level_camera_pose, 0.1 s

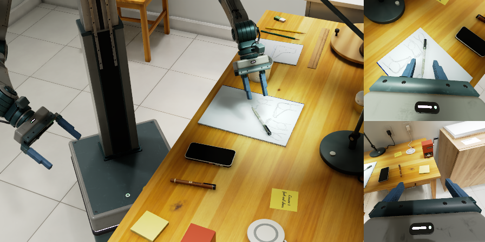R -361 940 1005, 76 50 -42, -51 7 -86, 110. L 206 1044 1355, 18 80 -57, -96 0 -29, 45. Camera 1889, -3 65 76, 100 4 0
R410735501576550458449507414110 L551761589518580443404500471045

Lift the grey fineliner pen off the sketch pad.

L552765587518580442404500471045
